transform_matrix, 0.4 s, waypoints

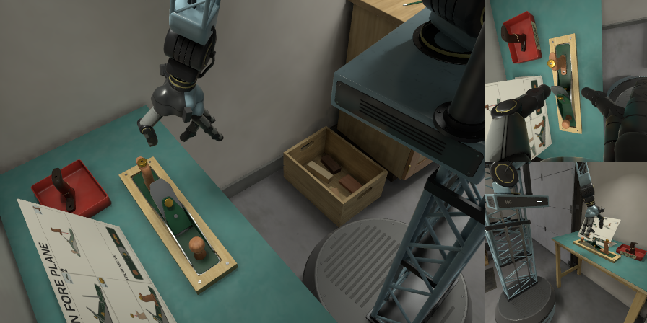R 486 446 237, 27 24 -93, -26 -91 -31, 58, tips 0 -41 176, 30 123 159, 0 39 178, -30 122 160. Base. Camera -190 749 923, 53 -41 -75, -68 -73 -8
matrix: 0.927 -0.261 0.268 0.486 -0.327 -0.913 0.242 0.446 0.182 -0.312 -0.932 0.237; gripper: 0.058; thumb: 0.000 -0.041 0.176; index: 0.030 0.123 0.159; middle: 0.000 0.039 0.178; ring: -0.030 0.122 0.160
base: 0.000 0.000 0.000

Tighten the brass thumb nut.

matrix: 0.908 -0.227 0.352 0.463 -0.344 -0.883 0.320 0.425 0.238 -0.412 -0.880 0.253; index: 0.030 0.125 0.156; middle: 0.000 0.040 0.178; ring: -0.030 0.126 0.156
